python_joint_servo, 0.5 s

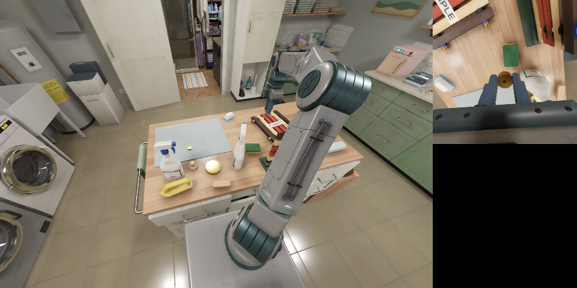R joints 52 31 34 79 -17 75 -95, 541 -275 297, -1 0 -100, -98 21 1, 25. Torso joints 596. Base. Head -14 48. Camera 0 131 726, 65 -16 -74, -24 -97 0
arm.servo_j([0.902, 0.539, 0.586, 1.381, -0.297, 1.316, -1.664])
arm.gripper.move(0.025)
torso.move(0.596)
base.move(0.000, 0.000, 0.000)
head.move(-0.245, 0.838)

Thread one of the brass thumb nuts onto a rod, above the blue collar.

arm.servo_j([1.100, 0.579, 0.584, 1.274, -0.317, 1.378, -2.078])
arm.gripper.move(0.015)
